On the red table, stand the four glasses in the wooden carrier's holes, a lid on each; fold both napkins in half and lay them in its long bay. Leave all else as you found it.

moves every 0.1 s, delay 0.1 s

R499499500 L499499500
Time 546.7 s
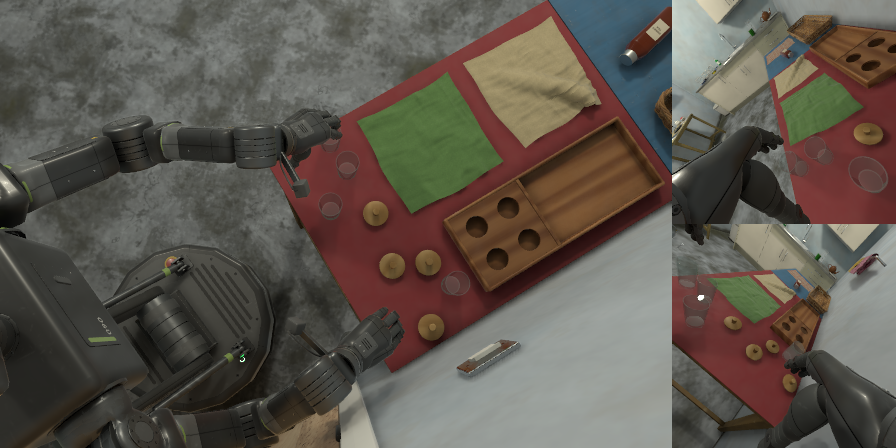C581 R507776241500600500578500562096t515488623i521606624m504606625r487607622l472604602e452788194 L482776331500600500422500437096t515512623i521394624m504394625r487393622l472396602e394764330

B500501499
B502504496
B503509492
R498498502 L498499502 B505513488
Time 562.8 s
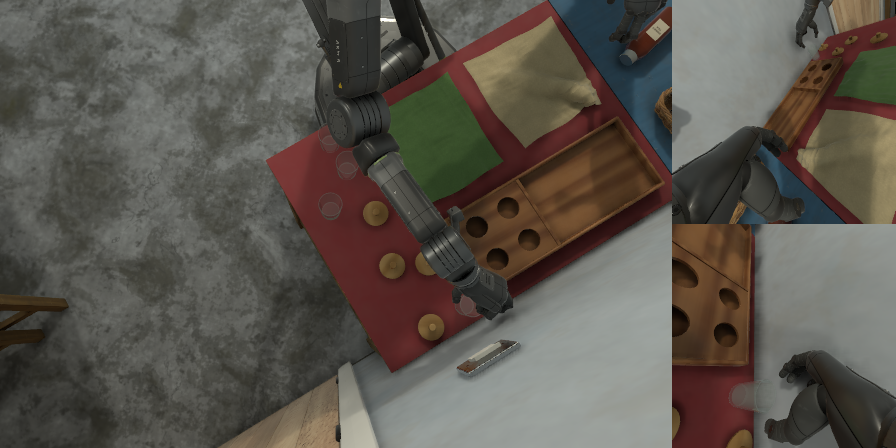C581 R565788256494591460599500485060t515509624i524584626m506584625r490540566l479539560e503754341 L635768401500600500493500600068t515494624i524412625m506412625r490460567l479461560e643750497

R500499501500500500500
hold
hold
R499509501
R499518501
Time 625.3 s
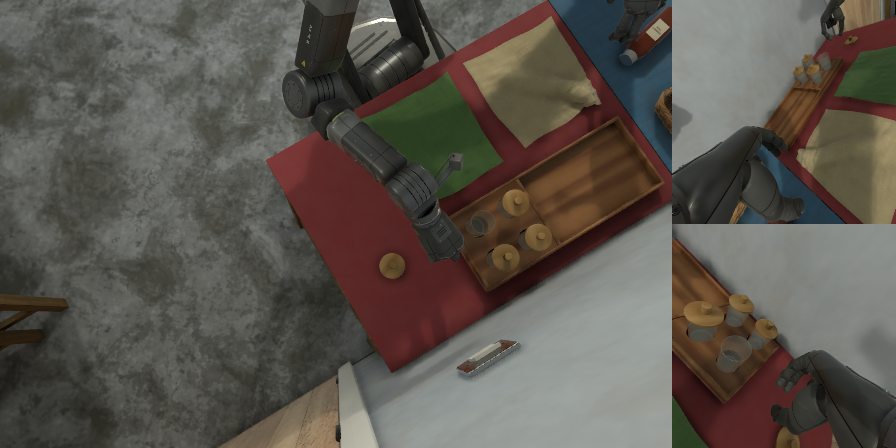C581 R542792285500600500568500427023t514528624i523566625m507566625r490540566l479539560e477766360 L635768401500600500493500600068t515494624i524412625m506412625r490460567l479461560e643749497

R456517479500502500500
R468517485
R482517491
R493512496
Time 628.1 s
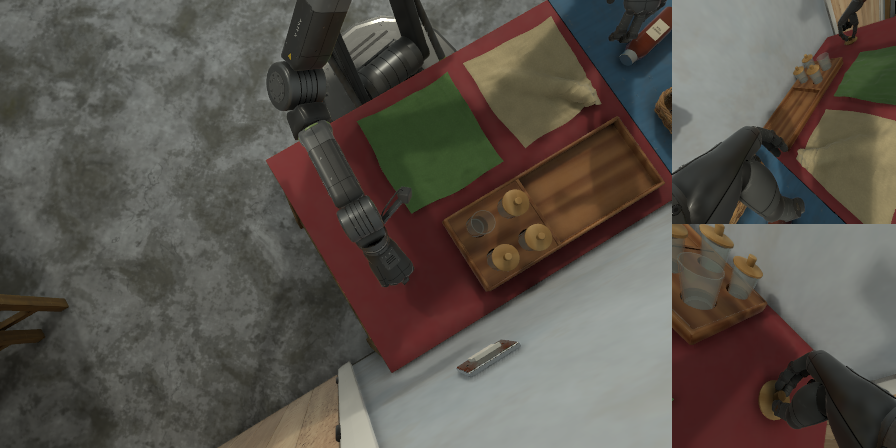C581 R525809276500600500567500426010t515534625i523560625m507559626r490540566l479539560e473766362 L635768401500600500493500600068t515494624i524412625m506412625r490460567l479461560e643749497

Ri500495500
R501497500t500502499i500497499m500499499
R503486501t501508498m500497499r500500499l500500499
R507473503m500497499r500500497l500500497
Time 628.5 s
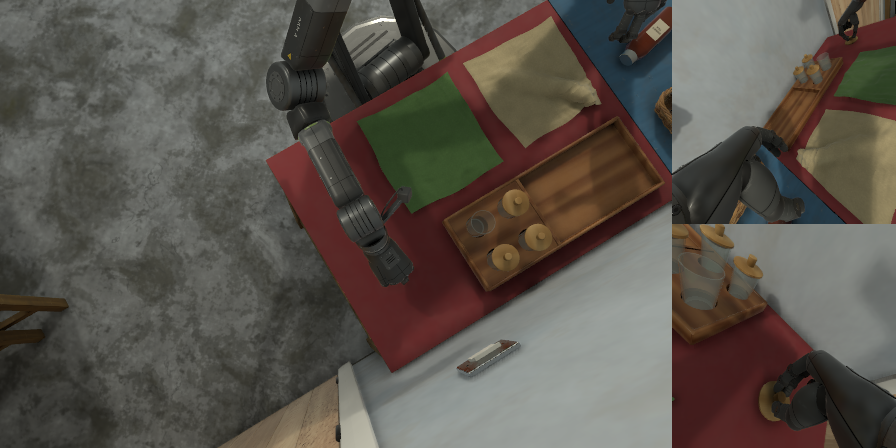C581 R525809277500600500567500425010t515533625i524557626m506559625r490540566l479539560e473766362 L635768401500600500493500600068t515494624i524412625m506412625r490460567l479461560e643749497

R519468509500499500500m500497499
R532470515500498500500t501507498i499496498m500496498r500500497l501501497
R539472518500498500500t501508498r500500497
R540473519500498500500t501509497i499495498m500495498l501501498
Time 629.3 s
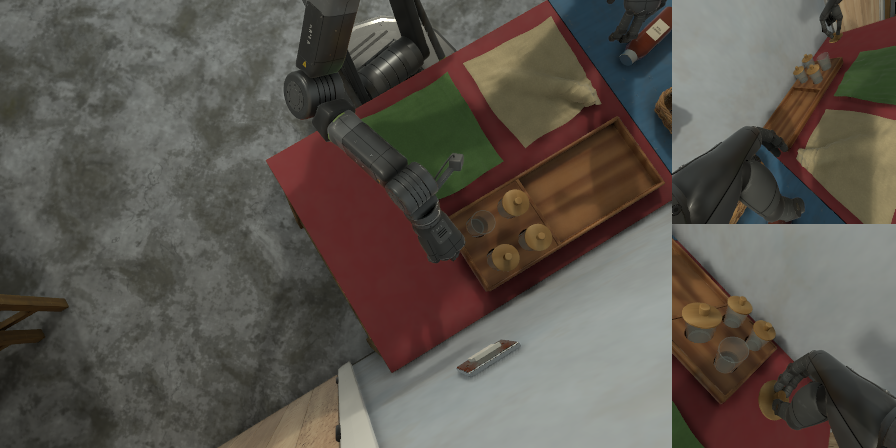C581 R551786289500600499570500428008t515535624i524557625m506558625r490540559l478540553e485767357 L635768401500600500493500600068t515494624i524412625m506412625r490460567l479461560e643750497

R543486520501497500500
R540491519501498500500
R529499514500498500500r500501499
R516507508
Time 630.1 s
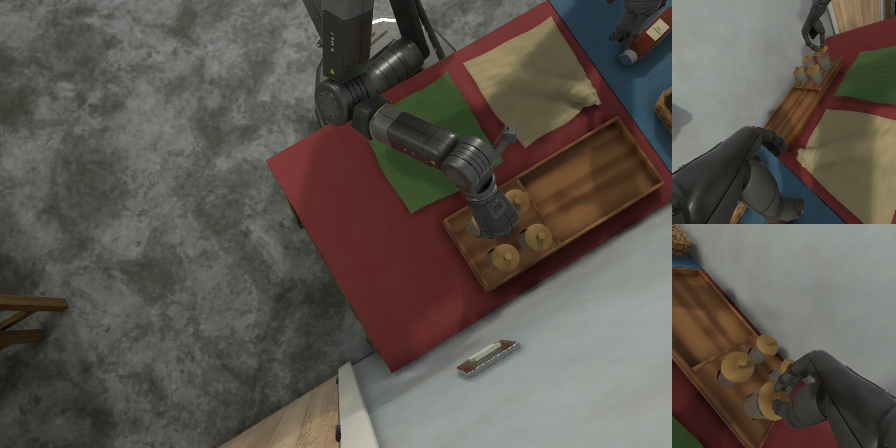C581 R571784299500600500573500431008t515535624i523557625m506558625r490542557l478541552e497768357 L635768401500600500493500600068t515494624i524412625m506412625r490460567l479461560e643750497

hold
R500500500
R500501500
R500508500
R500515499
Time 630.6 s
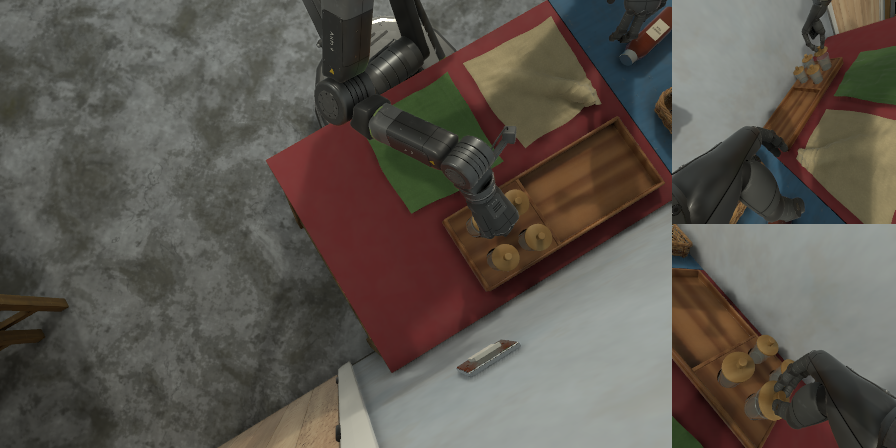C581 R572784299500600500573500431008t515535624i523557625m506558625r490542557l478541552e497768357 L635768401500600500493500600068t515494624i524412625m506412625r490460567l479461560e643750497

R500516499
R499511500
R499505501
hold
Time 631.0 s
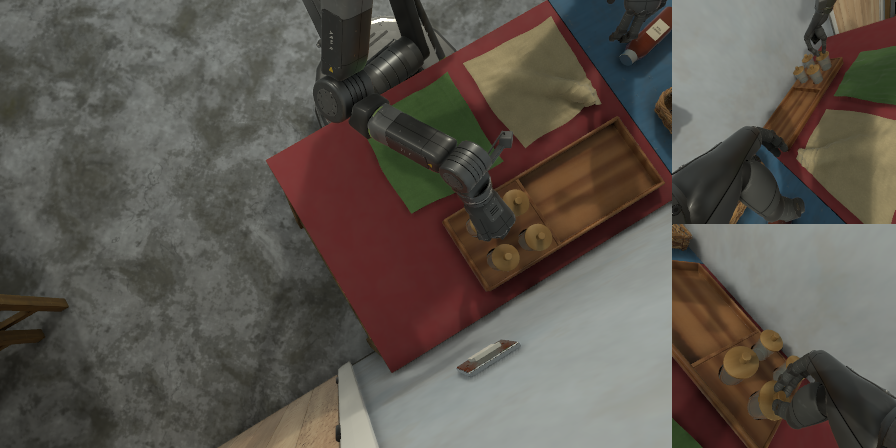C581 R572790298500600500573500431008t515535624i523557625m506558625r490542557l478541552e496769359 L635768401500600500493500600068t515494624i524412625m506412625r490460567l479461560e643749497

Rt501510497i499495498m500495498r500501499
R500502500t501511497l500501499
Rt501509498i499496499
Rt500503500i500499500m500499500l500499500
R499500501t500499500i500501500m500501500r500499501l500499501
Rt500499500i500502500m500502500
R500499500t500498499i500502500m500502500
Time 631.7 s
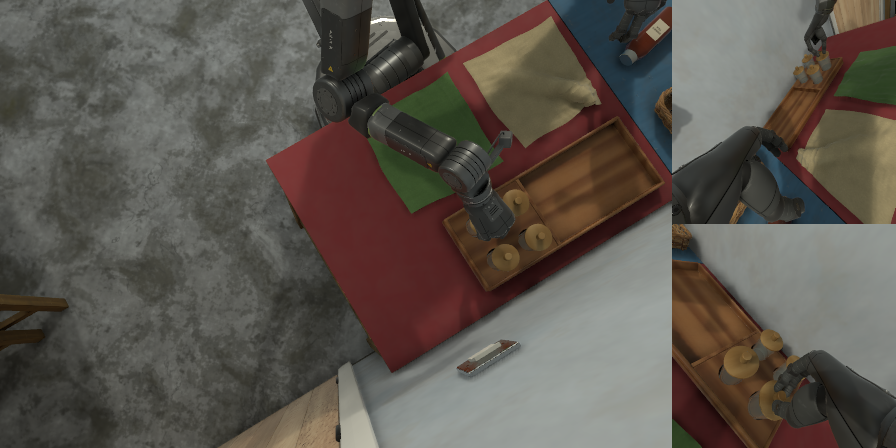C581 R572790299500600500573500431010t515534625i524558625m507559625r490542556l478541552e496769359 L635768401500600500493500600068t515494624i524412625m506412625r490460567l479461560e643750497

Rt500498499i500503500m500503500
Rt500495500i500506500m500505500r500500501l501500501
Rt500495500i500506500m500505500r500499504l501498503
Rl501498503
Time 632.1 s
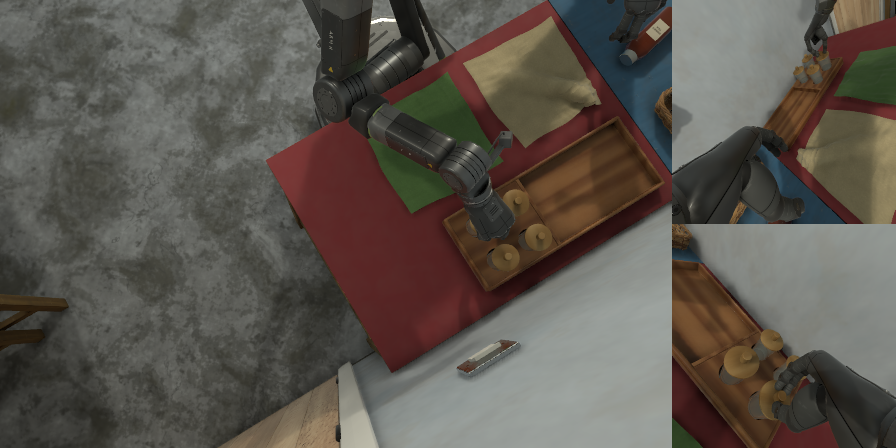C581 R572790299500600500573500431018t515530624i523563625m507564625r490542558l478541552e496769359 L635768401500600500493500600068t515494624i524412625m506412625r490460567l479461560e643750497

R499496500l501498503
R499483501t500494500i500506500m500506500r500498503l501499503 L498496500500498500500
R501471505t500488500i500512500m500512500r500498503l500500502 L497494499500496500500
R505474520500501500500t500484500i500516500m500516500r500500502l500500502 L496504499500495500500
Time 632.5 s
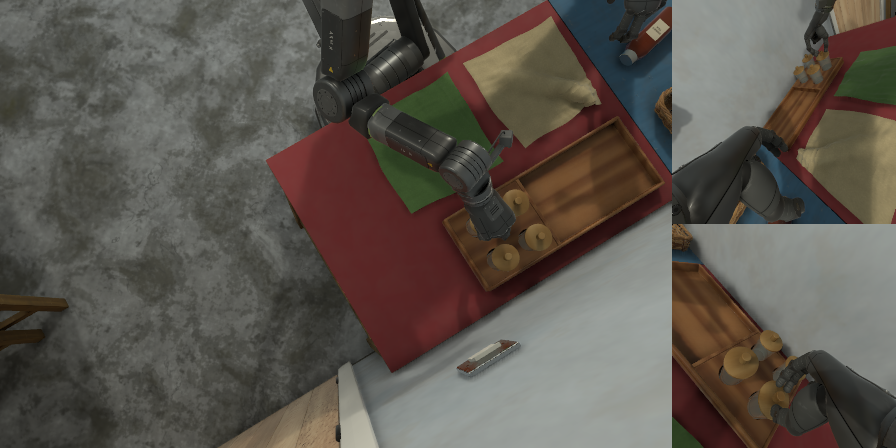C581 R572785299500600500573500431030t515525624i524569625m507569625r490539562l479538557e497768357 L635767401500600500491500600068t515494624i524412625m506412625r490460567l479461560e643750496

R509486537500502501500t500483500i500517500m500517500r500500502 L496518499500495500500
R511495548500502500500i500511500l500500502 L496525499500495500500
R512500552500502500500r500500502 L497525499500494500500
R513505552501503500500r500501501 L496525499500494500500
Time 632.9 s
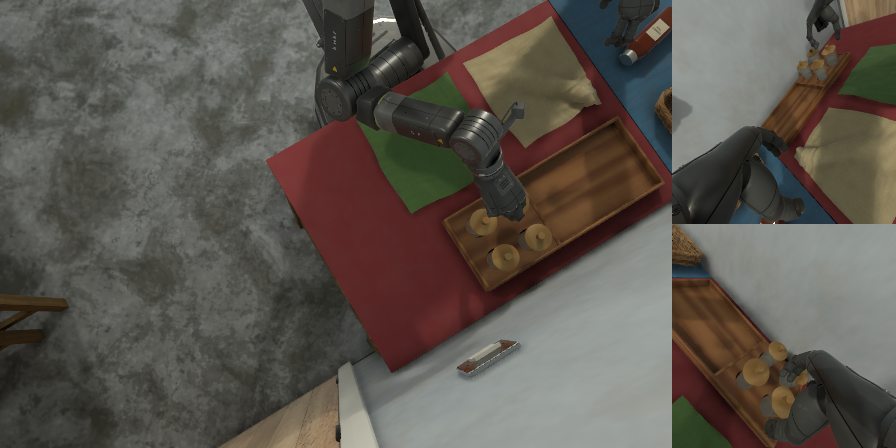C581 R575780314500600499571499430066t515506624i524588626m507588625r491539565l479538559e499772364 L633774400500600500483500599068t515494624i524412625m506412625r490460567l479461560e639754497

R513509550501503500500 L496525499500495500500
R512515548500502500500 L496525498500495500500
R511519548500502500500e495508522 L496525498500495500500
R511521547500502500500e493505517 L496524498499495500500
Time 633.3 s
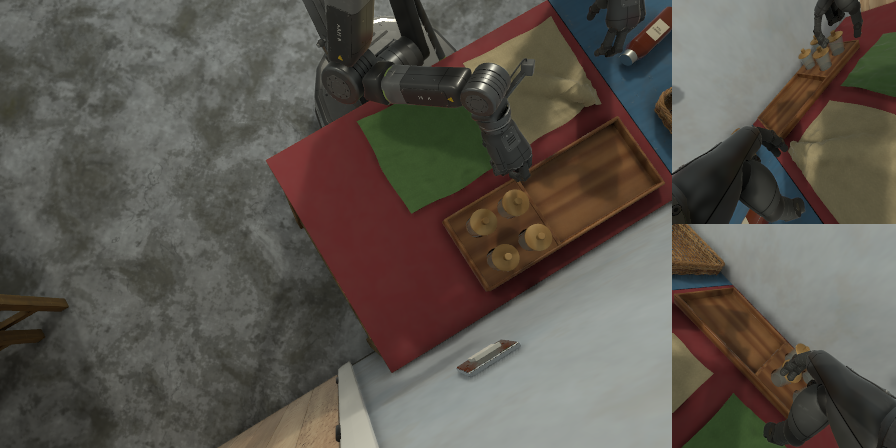C581 R580785336500600499568499427068t515505624i524588626m507588625r491540565l478539559e499777376 L632785400500600500475500597068t515494624i524412625m506412625r490460567l479461560e633758498

R511521546500502500500e493503511 L496525498500495499500
R511521546501502500500e497503513 L496525498500494499500
R511521546501502500500e498502510 L496524498500495500500
R512521546501502500500e501501506 L498519499500496500500
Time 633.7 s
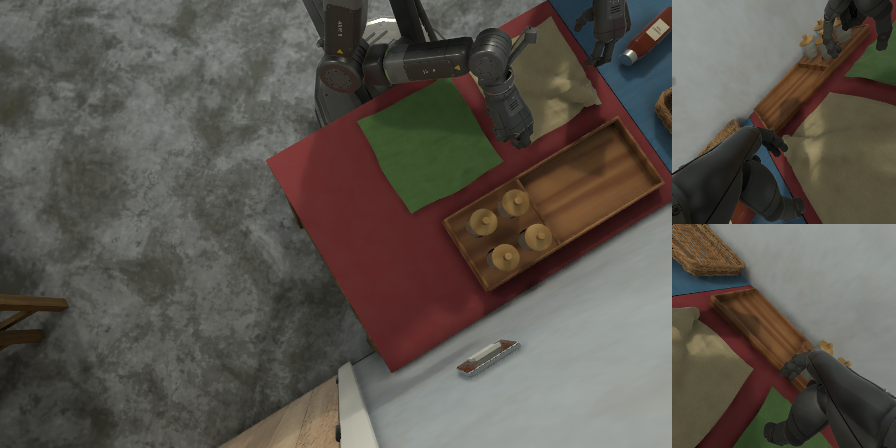C581 R585794355500600500566500425068t515505624i524588626m507588625r491540565l478539559e497778381 L630796399500600500468500595068t515494624i524412625m506412625r490460567l479461560e627763499

R511521544500502500500e503501505 L498514499500497500500
R508518534e504503509 L499511498500498500500
R505513522501501500500e503503511 L499509498500498500500
R503507511 L499506499
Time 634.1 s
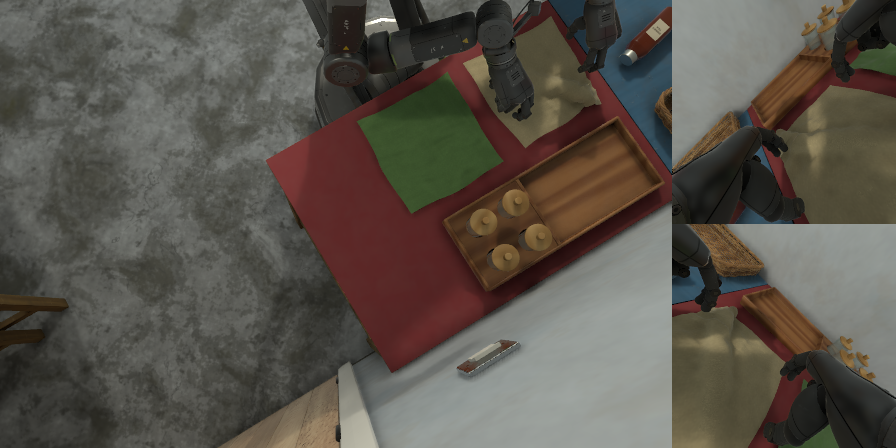C581 R588802372500600499564500423068t515505624i524588626m507588625r491540565l478539559e498779384 L630802399500600500464500593068t515494624i524412625m506412625r490460567l479461560e625765499

R501503504 L499503499
R500501500500500500500
hold
hold
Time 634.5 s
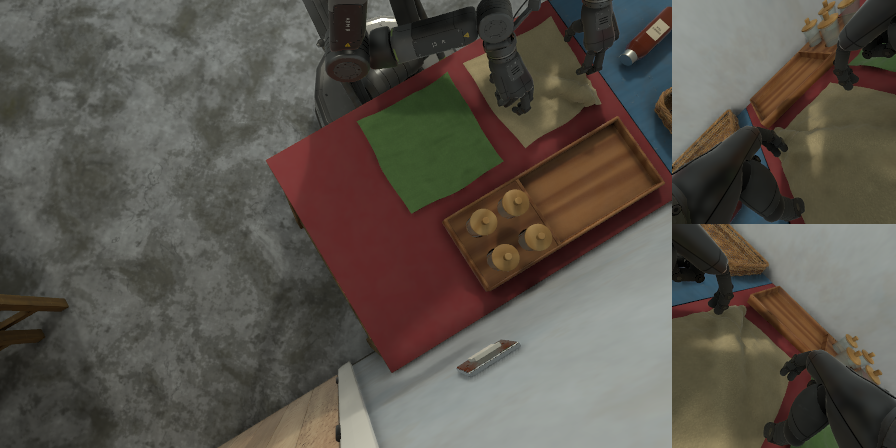C581 R589804374500600500564500423068t515505624i524588626m507588625r491540565l478539559e498779385 L630804399500600500463500593068t515494624i524412625m506412625r490460567l479461560e624765499

hold
hold
R499500499
R499500498 L500500498
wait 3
R500509497 L501508497
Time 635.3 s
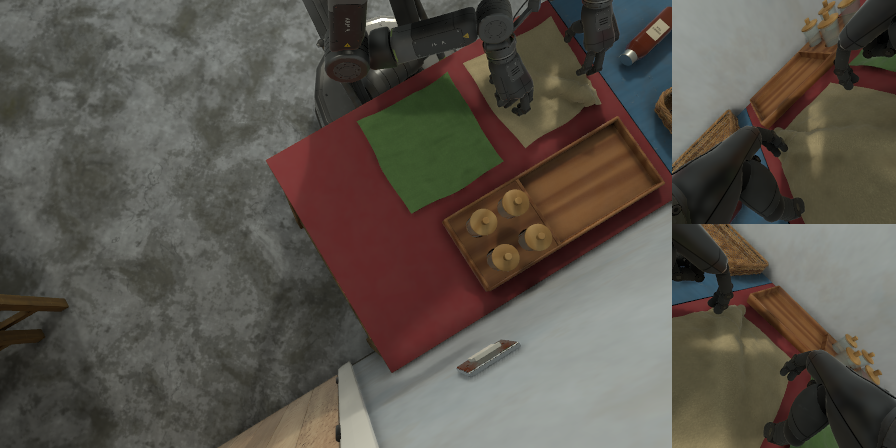C581 R589804374500600500564500423068t515505624i524588626m507588625r491540565l478539559e498779385 L630804398500600500464500593068t515494624i524412625m506412625r490460567l479461560e624765499

R501518496 L502517494
R500521496 L501520495
R500517498 L500517497499500500500
R500512499 L499513500
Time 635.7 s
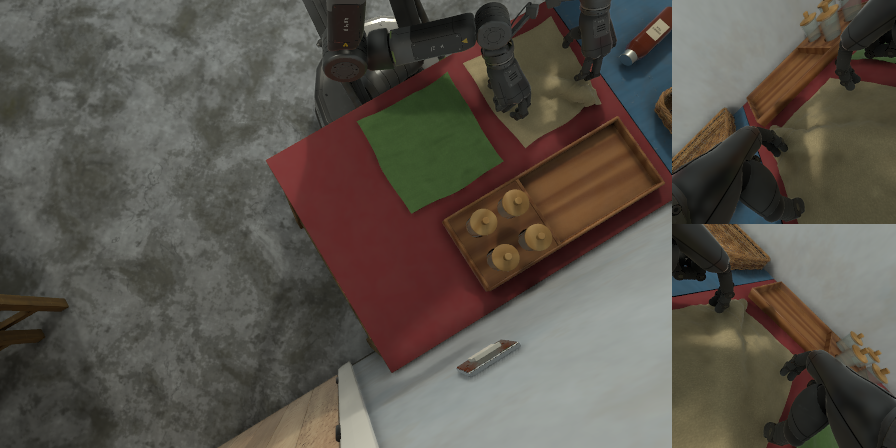C581 R589811373500600500564500423068t515505624i524588626m507588625r491540565l478539559e496779386 L631810397500600500463500593068t515494624i524412625m506412625r490460567l479461560e622767498

R500508500 L499508500
R500504500 L500504500
hold
L500500499
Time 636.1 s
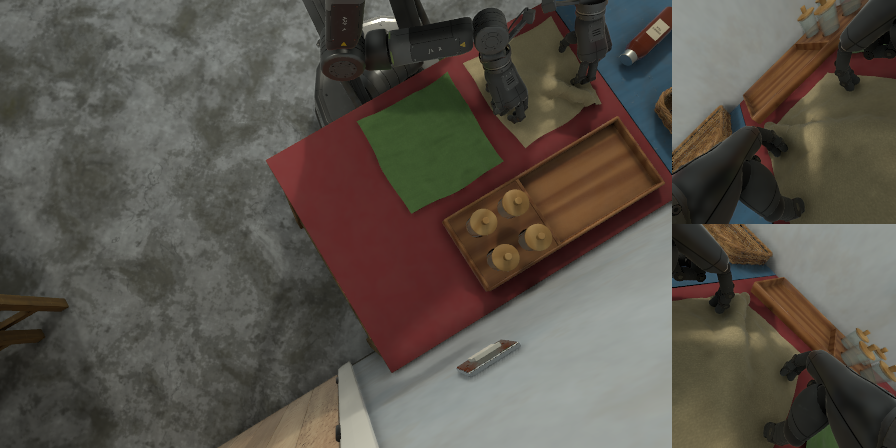C581 R589814373500600500564500423068t515505624i524588626m507588625r491540565l478539559e496779386 L630814397500600499464501593068t515494624i524412625m506412625r490460567l479461560e621767499

hold
hold
R500501499 L500501499
R500502499m499500501 L500502499
R499503499500500500500
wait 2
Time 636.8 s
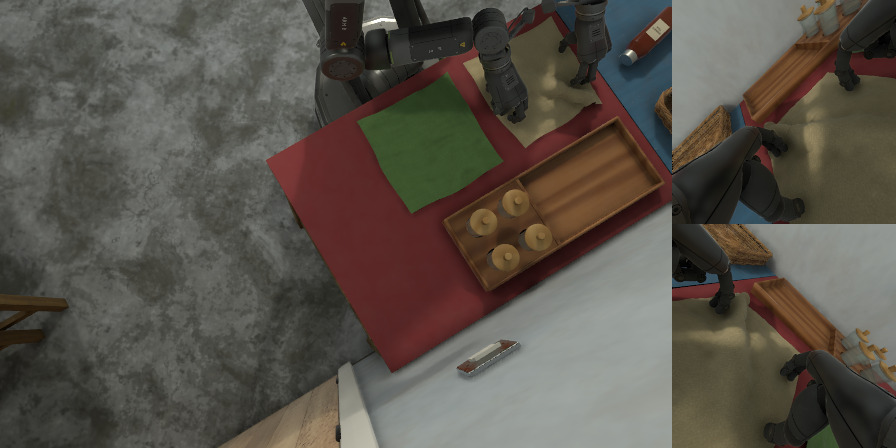C581 R589814373501600499564499423068t514505624i524588626m506588625r491540565l478539559e495779386 L630814397500600499463501593068t515495624i524412625m506412625r490460567l479461560e621767498

Rt501505500i500496500m500495500 Lt500495500i500505500m500505500
R499504499 L500503499
Ri500496500 Lt500494500i500505500
Rt501506500i500496500 L499503500i500505500m500505500
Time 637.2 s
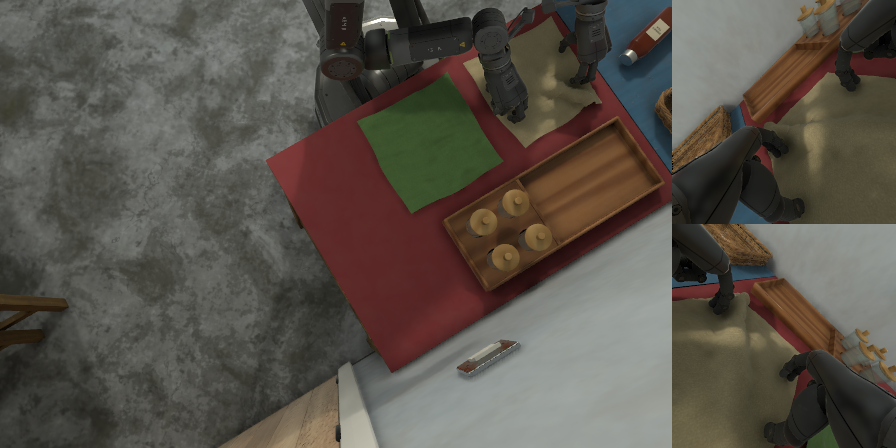C581 R589814373501600499564499423066t514505624i524584626m506588625r491540565l478539559e495779386 L630814397500600499464501593065t515495624i524416625m506414625r490460567l479461560e621767498

R500504499i500496500m500499500 Li500505500m500505500
Ri500495500 Lt500499500i500505500m500505500
Rt501502500i500495500 Li500505500m500505500
Li500505500m500505500
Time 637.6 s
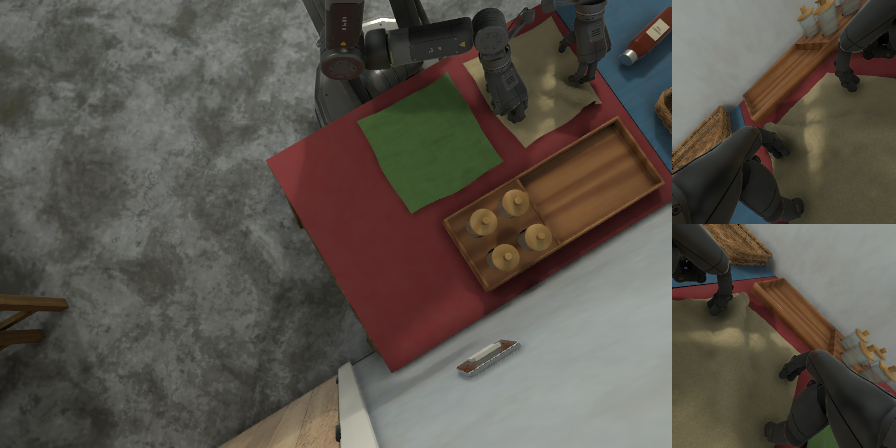C581 R590814373501600499564499423064t515506624i524582626m506587625r491540565l478539559e496780386 L630814397500600499464501593061t515495624i524423625m506416625r490460567l479461560e621767498

Li500505500m500505500
L499503500i500505500m500505500
Ri500495499m500501500 Li500505500m500505500
Li500505500m500505500
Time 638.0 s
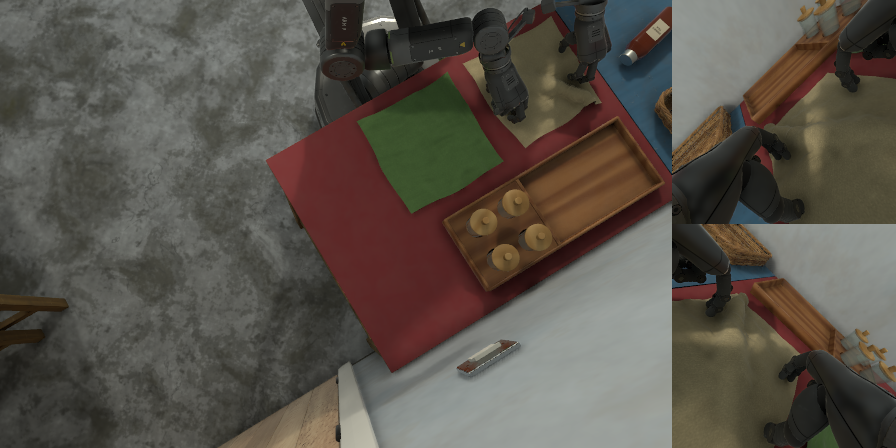C581 R590814373501600499563499423064t514505624i524580625m506587625r491540565l478539559e496780386 L630814397500600498464502593057t514495624i524429626m506418625r490460567l479461560e621767498

Ri500495500 Li500505500m500505500
R500503500i500496500 Li500506500m500505500
Ri500496500 Li500507500m500505500
Ri500495500 Li500502499m500505499
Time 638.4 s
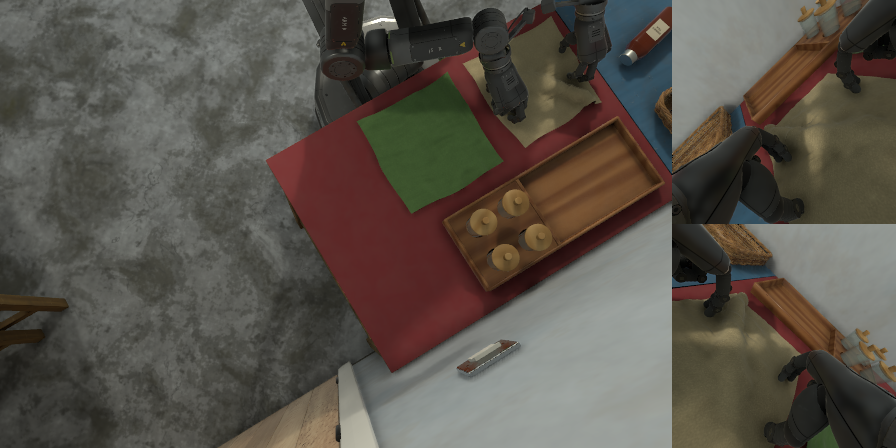C581 R590814373501600499563499423061t514505624i524576625m506587625r491540565l478539559e496780386 L630813396500600498463502593052t515494624i524431626m506424626r490460567l479461560e621767498

L498504501m500505500
Lm500505500
Ri500495500 Lm500505500
R500504501t501509500i500497499m500497500 L499503500m500505500
Rt501521499i499491498m500491499r499501498l501501498 Li500499500m500505500
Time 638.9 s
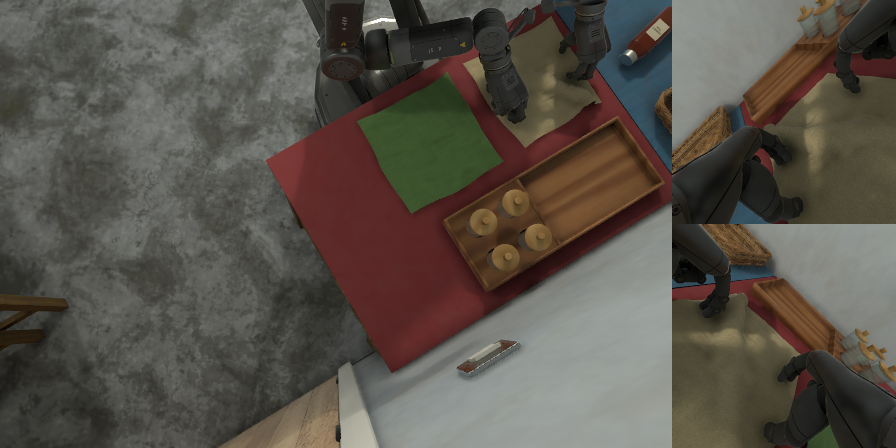C581 R590814373501600499563499423061t515506624i524575626m506587625r491540565l478539559e496780386 L630814396500600499463501593048t514493624i524433625m506429625r490460567l479461560e621767498

Rt502533496i499485497m500485498r500500497 Lm500505500
Rt503535494i499486497m500484497r500500497l501500497 Lt501485499i499504499m500505498r500500498l500500499
Rt504533492i499488497m500487497r500500497l501500497 Lt502473497i499511497m500511496r500500497l500500497
Rt503522493i499489498m500488498r500500497 Lt503463493i498515496m499515494l501500497
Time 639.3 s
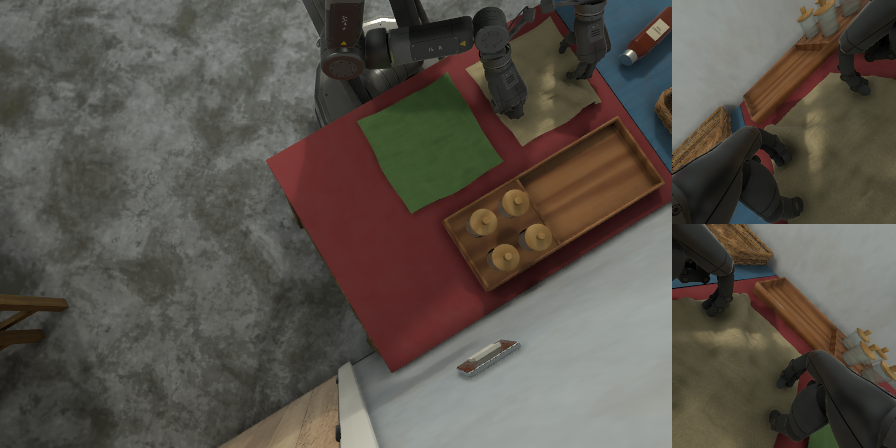C581 R590814374500600500564500423016t516535621i522560622m506572622r490540562l479539557e496780386 L630814397500600499464501593042t514491624i523435624m506433624r490460565l479461559e621767498

Ri499490499m500490499r500500497l500500498 Lt504466493i499513497m499512496r500500497
Rt500506499r500500497l500500498 Lt502482495i499510498m500509498r500500497l501499498
R499500500t500503500i500492499m500497500l500500498 Lt500497500i500506500m500505501r500500497l500500498
Rt500501501i500493499m500498501r500501498l500501498 L499499500t500501501r500500497l500500498
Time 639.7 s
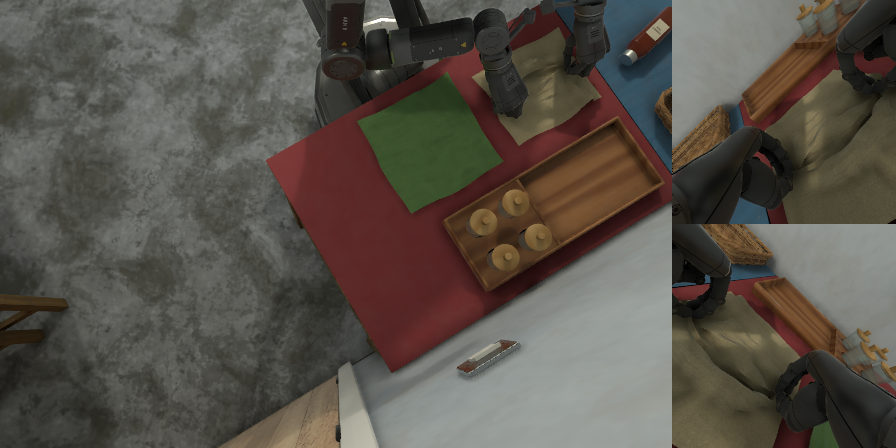C581 R590814373500600499564499423000t516544619i522554623m506561621r491540559l479539554e496780386 L630814397500600499464501593000t517459619i522447622m506448620r490460562l479460556e621767498

Rt500501501 Li500505500m500502501r500500497l500500498
Ri499495499m500498501r499501499l500501499 L500500500t499500501i499506500m500503501l500499498
Ri499496500r499501499l500501499 Lr500499498l500499498
R499500500t501501500m500498501 Lt499498500i499505499m500503500l500499498
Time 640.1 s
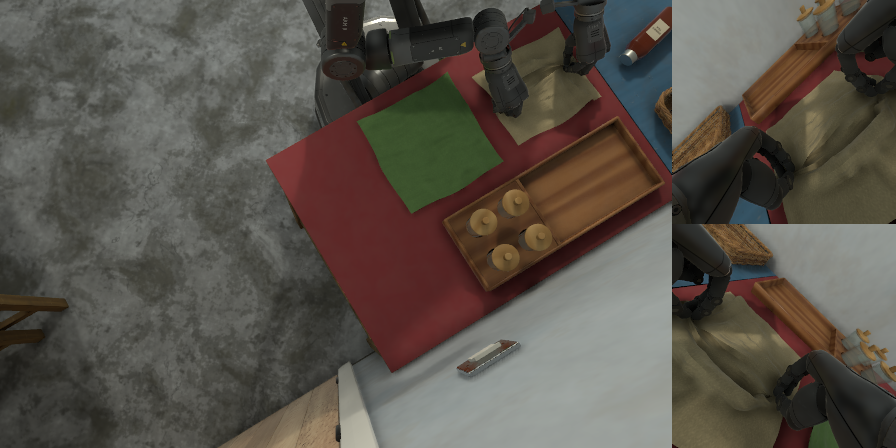C581 R590814373500600499564499423000t515543620i523550623m506560622r490541557l479541552e496780386 L630814397500600499463501593000t516461621i523451624m506451622r491460559l479460553e621767498

Ri499496499r500501499l500501499 Lt500497500i499506499m500503500r499499498
Rm500498500r500502499 Lm500503500l500499499
Rt501503500i499495499 L500501500r499499499l500499499
Lt500496499i499506497m500503499r500498499
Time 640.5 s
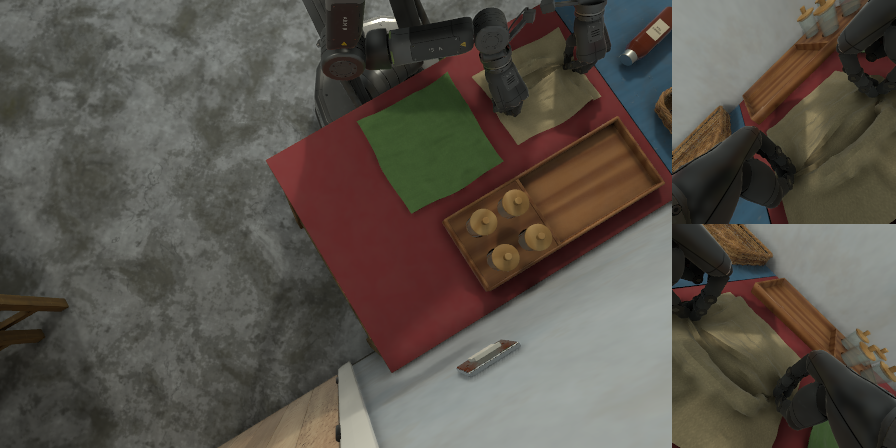C581 R590814373500600499564499423000t515542621i522549624m506558623r490543556l478542551e496780386 L630814397500600499463501593000t516462622i523453625m506453623r490459557l478458551e621767498

Ri500496499 Li499505498m500503499
R499500499t502504499i500495498m500498500 L500500499
R500497499 L500496499
R500492500 L500492499t501495499
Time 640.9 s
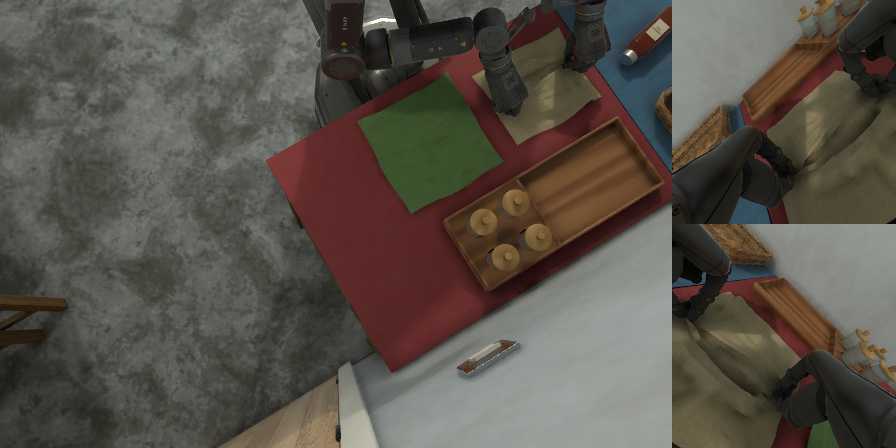C581 R590814373500600499564499423000t514542622i524548625m506557623r490543556l478542551e496780386 L630813397500600499463501593000t515462622i523455624m506454623r490457556l478458551e621767498

R500485500 L500486499i499504498m500503499
R500481499 L500482499t501494499
R500481499 L500481499
R500485499t501496502i500499500m500501502r500497510l501497509e505499495 L500484499m499503499
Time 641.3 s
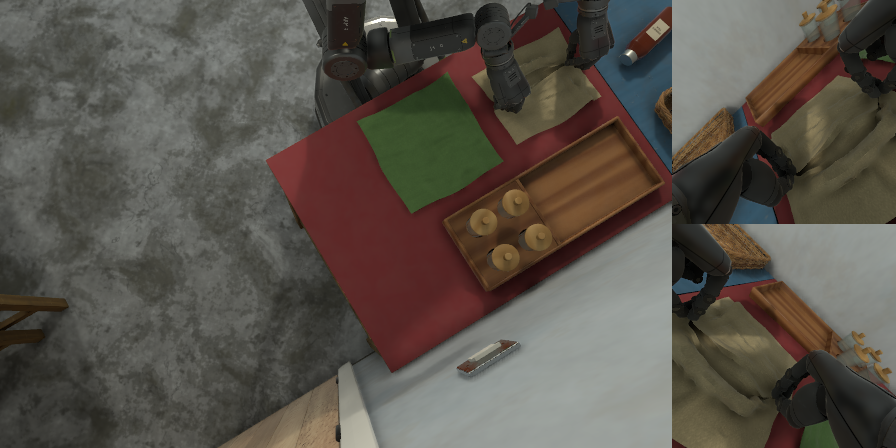C581 R590808373500600500563500423000t514542622i524548624m506556623r490543556l478542551e497780386 L630808397500600499464501593000t515462623i524454624m507454624r490457556l478458551e623766498

R500492499t501498502m500499502
Ri499502501m500498502 Li499501499m499501499
Rt500502501m500496500
Rt500503501m500495500
